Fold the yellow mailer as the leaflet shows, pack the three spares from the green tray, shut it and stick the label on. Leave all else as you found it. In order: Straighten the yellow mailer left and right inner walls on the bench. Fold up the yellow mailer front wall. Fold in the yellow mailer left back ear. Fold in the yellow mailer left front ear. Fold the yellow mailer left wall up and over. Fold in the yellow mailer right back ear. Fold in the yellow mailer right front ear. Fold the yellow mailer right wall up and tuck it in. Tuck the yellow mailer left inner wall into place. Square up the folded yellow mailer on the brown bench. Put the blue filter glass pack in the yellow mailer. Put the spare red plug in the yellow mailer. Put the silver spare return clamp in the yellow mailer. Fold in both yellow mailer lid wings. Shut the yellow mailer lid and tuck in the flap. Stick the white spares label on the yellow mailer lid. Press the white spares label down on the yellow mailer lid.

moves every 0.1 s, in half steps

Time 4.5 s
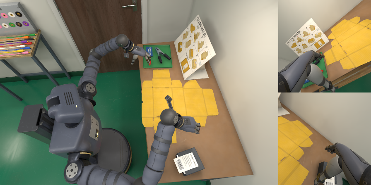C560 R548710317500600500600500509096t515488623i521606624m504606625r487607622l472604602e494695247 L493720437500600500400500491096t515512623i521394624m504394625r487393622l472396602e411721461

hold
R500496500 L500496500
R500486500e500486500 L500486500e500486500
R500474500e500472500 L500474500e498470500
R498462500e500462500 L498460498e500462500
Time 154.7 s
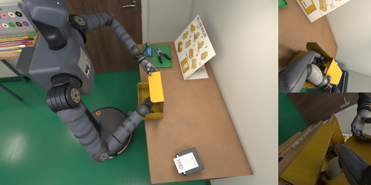C560 R511761371545589504495498600067t514506624i518587625m504589625r487590621l473592608e442713287 L513717404515488402428431497044t513484624i523426626m504424625r488423622l472421610e440679507

L514556500501500536500i501497500e588416485
L516552502497498548500i500496500e590412473
L516544502495496550500t498495500e583420463
L512528504499496534500t499494500e554448471
L508514504t501493500i499499500
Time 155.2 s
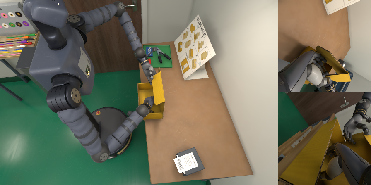C560 R511761371544589504495498600067t514506624i518587625m504589625r487590621l473592608e441713287 L516727404519491402454411499048t510486624i523423626m504424625r488423622l472421610e459660501

Lt504494500i498502500m500501500r500506500l500506500
Lt504491499i498505499m500502499
Lt504490499i499505499
Lt502498500i500499500m500499500r500495500l500495500
Lt502499500
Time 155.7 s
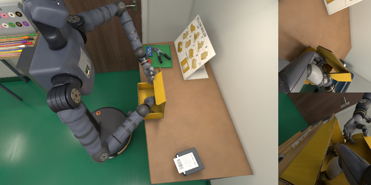C560 R511761371544589504495498600067t514506624i518587625m504589625r487590621l473592608e442713286 L516728404520492402456410499041t514482624i521427625m504425624r488428622l472426610e460660501

Lr500495500
Lt501498500
Lt501497500
L504502500500500498500
L498486498502502478500t501495499
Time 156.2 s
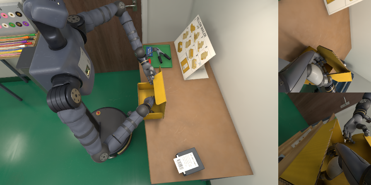C560 R511761371544589504495498600067t514506624i518587625m504589625r487590621l473592608e442713287 L516728404520492402455411499047t515485625i521424625m504424625r488424622l472421610e459660501

L494466498503502458500r499499500
L492452504503500456500e415576533
L494444506501498462500t500496500e436546521
L500448500498496482500e474504512
L502462496492492512500r501500500e518454506
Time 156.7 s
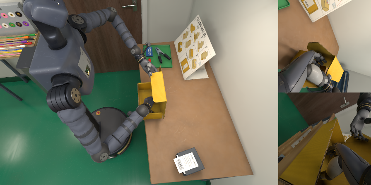C560 R511761371544589504495498600067t514506624i518587625m504589625r487590621l473592608e442713286 L514715405517488402430429497042t516481624i521424625m504424625r487423622l472421610e443673508

L504472498489490534500t499499500e536428503
L502482512487490540500e520438506
L496486528489492536500t499501500e494454514
L487492554494496522500t499502500e446494531
R502514498 L481498572500500504500
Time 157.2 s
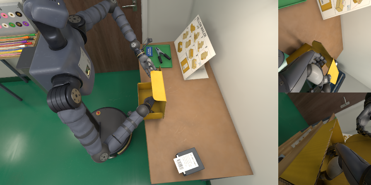C560 R511761371544590504495498600067t514506624i518587625m504589625r487590621l473592608e442714286 L513710411529485405453412499042t515481624i521424625m504424625r488423622l472421610e443660512

R504504498 L481504566506504484500t500502500
R508490498 L487508550512506470500
R520486496t501498500i502502500 L491510536515508462500
R530488496498502500500 L490508526515510456500
R536494495 L488508524517510452500
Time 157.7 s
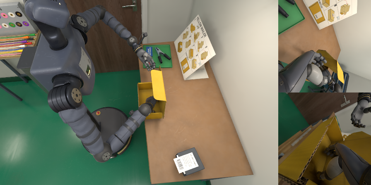C560 R515759370544590502495500600069t515505624i521589625m504589625r487590621l473592608e445713287 L508711424519489402431428494044t515483624i521424625m504424625r488423622l472421610e421676515

R542498499 L486508528519512448500
R548498503 L489508532521512444500
R550500503 L489512532521512442500
R550500503 L489512532521512444500
R550500503 L486510530521510446500e461550463
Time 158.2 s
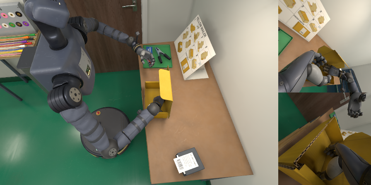C560 R527759371543590502496500600070t515504624i521590625m504589625r487590621l473592608e453711292 L504715432505503400404472494044t515483624i521424625m504424625r488423622l472421610e405694507

R536496503 L486508528523510448500e471536468
R500480504500498500500 L488508524527510454500e480526478
R464458505500496500500 L488508522531510459500
R450430503 L488506520533508467500
R450412497502500500500 L488504516536506473500
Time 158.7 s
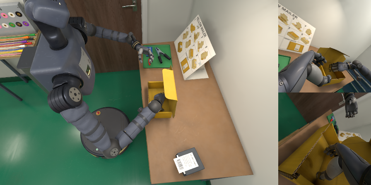C560 R526750372544590503494500600070t515504624i521590625m504589625r487590621l473592608e455710290 L501718439502528404401513502044t515483624i521424625m504424625r488423622l472421610e399699503

R456406489506504504500 L490504514540504479500
R466414475514508510500 L492506510542500485500
R477438454528516518500 L492508506546498491500
R487464440536522523500 L494506502546496497500
R495482444532520521500 L496502500536494501500
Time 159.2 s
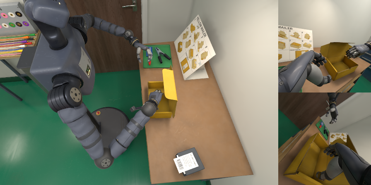C560 R517732365536592513503485599070t515504624i521590625m504589625r487590621l473592608e447704277 L499721442506560420403523510044t515483624i521424625m504424625r488423622l472421610e401683513

R499490456526514516500 L496502500528492504500
R499494464522512514500 L498502502524494504500
R499494466520514514500e464496483 L498502502524494504500
R497492458524516516500e460498483 L496504496528492506500
R495490448530518518500 L498504496536490507500
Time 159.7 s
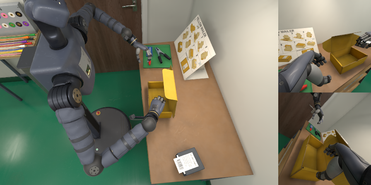C560 R516728353524591533523462589070t515504624i521590625m504589625r487590621l473592608e437702270 L498722443508580441402516509044t515483624i521424625m504424625r488423622l472421610e406671518

R495490444532520519500 L500506496540486509500
R495488436538522525500 L502506496546484511500
R495488430544526529500 L500508496554482513500
R495490432547524533500 L500510494558482515500
R495492438547522535500 L500508494556482515500
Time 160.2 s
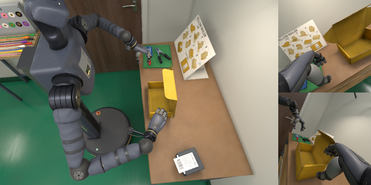C560 R514724337513578561552442562070t515504624i521590625m504589625r487590621l473592608e423702267 L497725443504598483400503498044t515483624i521424625m504424625r488423622l472421610e416688510

R497496444545518537500 L500506494538490509500
R497500452545512541500
R495500462545508543500
R493502468543506543500
R496506470543504543500 L500500502
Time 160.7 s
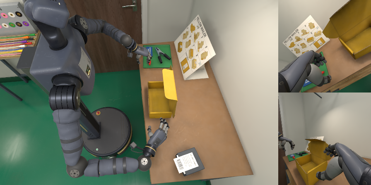C560 R513723326499551586578446533070t515504624i521590625m504589625r487590621l473592608e418706270 L497726443500600500400500494044t515483624i521424625m504424625r488423622l472421610e423694504

R498508472543502543500
R500506482528502528500
R500502494510500510500
hold
hold
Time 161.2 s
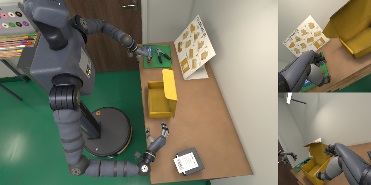C560 R512723322490527596590461520070t515504624i521590625m504589625r487590621l473592608e419707272 L497726443500600500400500494044t515483624i521424625m504424625r488423622l472421610e423694504

hold
L500500498
L498500498
R500500500 L496498498
R500500500
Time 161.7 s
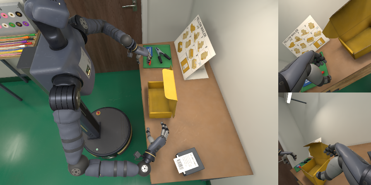C560 R512723322490527596590461520070t515504624i521590625m504589625r487590621l473592608e419707272 L497725443500600500400500494044t515483624i521424625m504424625r488423622l472421610e423694504

hold
hold
L513506550t500506500i500494500m500494500r500494500l500494500
L524512600502502500500t500509500i500491500m500491500r500491500l501494500
L528516624502504498500
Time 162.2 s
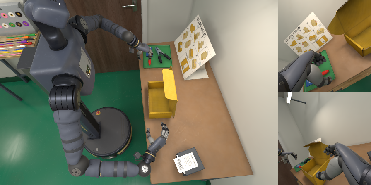C560 R512723321490527596590461520070t515504624i521590625m504589625r487590621l473592608e419707272 L500727456500600501400500495057t515489624i521417625m504417625r488416622l473416610e419687510

L528516624502506498500l500496499
R500500500 L528516622502504498500
L528516618502504498500
L528526614502504498500l500499500
L526538608502504498500
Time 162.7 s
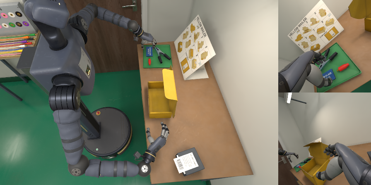C560 R512723321490527596590461520070t515504624i521590625m504589625r487590621l473592608e419707272 L508733488501600502400501500062t515492624i521415625m504415625r488414622l472412609e410672518

L522560598502504498500
L519572584
L511550550502502498500
L504518516
hold
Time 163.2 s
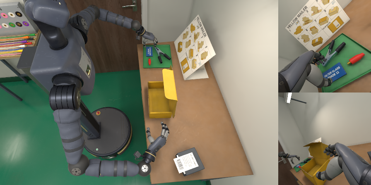C560 R512723322490527596590461520070t515504624i521590625m504589625r487590621l473592608e419707272 L511745503503600503400502502062t515492624i521415625m504415625r488414622l472412609e411674517

hold
hold
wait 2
L500500500
hold
hold
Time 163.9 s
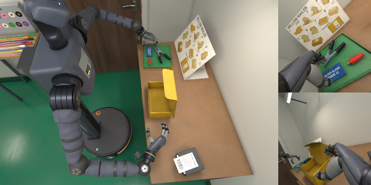C560 R512723322490527596590461520070t515504624i521590625m504589625r487590621l473592608e419707272 L511745503503600503400503502062t515492624i521415625m504415625r488414622l472412609e411674517

L500534498
L500568496
L500570496
L500550498
L498540500
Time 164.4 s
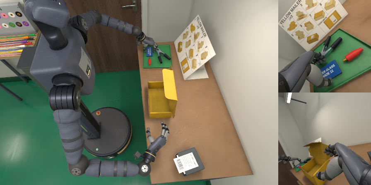C560 R512723322490527596590461520070t515504624i521590625m504589625r487590621l473592608e419707272 L512758502503600503400502502062t515492624i521415625m504415625r488414622l472412609e412682513

L498532500
L500520500
hold
hold
hold
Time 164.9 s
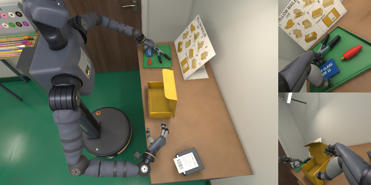C560 R512723321490527596590461520070t515504624i521590625m504589625r487590621l473592608e419707272 L512761502502600503400502502063t514493624i521415625m504415625r488414622l472412609e413684512

Lt501493500i500505500m500505500r500505500l500506500
hold
Li500505500m500505500r500505500l500505500
Li500505500m500505500r500505500l500505500
Li500505500m500505500r500505500l500505500
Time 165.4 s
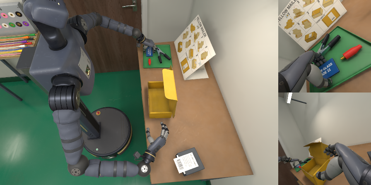C560 R512723321490527596590461520070t515504624i521590625m504589625r487590621l473592608e419707272 L511761502502600503400502502056t514492624i521420625m504421625r488420622l472419609e413684512

Li500505500m500505500r500505500l500505500
Lt501493501i500505500m500505500r500505500l500505500
Lt501498501i500505500m500499500r500505500l500505500
Lt501496501i500501500m501500500r500505500
Lt501490500i500502500m500502500
Lt501483499i499505499m500504499r500502499
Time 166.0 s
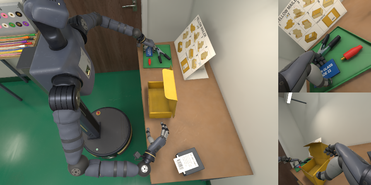C560 R512723321490527596590461520070t515504624i521590625m504589625r487590621l473592608e419707272 L512761502502600503400502502052t514492624i521425626m504424625r488427622l472428609e413684512

Lt502480498i499508498m500504499r500502499
hold
Lt502480498i500508499m500504499r500501500l500501500
Lt501480498m500505499
hold
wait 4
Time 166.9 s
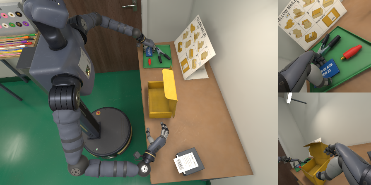C560 R512723321490527596590461520070t515504624i521590625m504589625r487590621l473592608e419707272 L511761502502600503400502502050t514490624i521426625m504425625r488427622l472428609e413684512

L500484498
L502456492
L504420476
L503404454
L505418428
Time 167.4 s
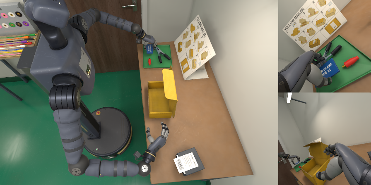C560 R512723322490527596590461520070t515504624i521590625m504589625r487590621l473592608e419707272 L512744495503600503400503502049t515489624i521425626m504425626r488428622l472428609e411678515

L506444406500498500500
L508468392
L510482384
L508488380e545556461
L508486378e553556453
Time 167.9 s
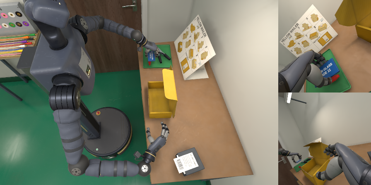C560 R512723322490527596590461520070t515504624i521590625m504589625r487590621l473592608e419707272 L514737465503600503400503501049t515489624i521425626m504425626r488428622l472428609e419689509

L508486376500498500500e557558443
L508486376
L508486378
L508488388t500482498i500510498r500502500
L505492430
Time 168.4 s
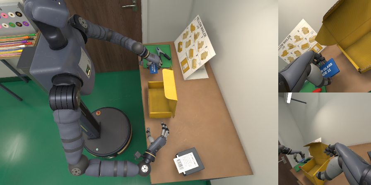C560 R512723322490527596590461520070t515504624i521590625m504589625r487590621l473592608e419707272 L516734435503600503400503500049t515489624i521425626m504425626r488428621l472428609e435703491

L502496476
hold
hold
hold
hold
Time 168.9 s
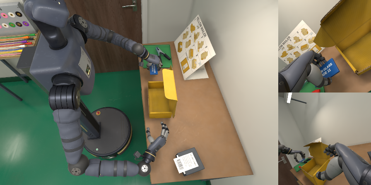C560 R512723322490527596590461520070t515504624i521590625m504589625r487590621l473592608e419707272 L516733432503600503400503500049t514489624i521425625m504425626r488429622l472428609e437704489

L501500450
L500502402
L502500380
L502500380e551522409
L504502384e549514411
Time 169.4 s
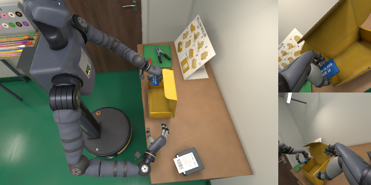C560 R512723321490527596590461520070t515504624i521590625m504589625r487590621l473592608e419707272 L517734406503600503400503500049t514489624i521425625m504425626r488429622l472428609e447710471

L508506394e541510411
L519514414e531504423
L527526436e521500442
L525544464e507504466
L518560484e494508484
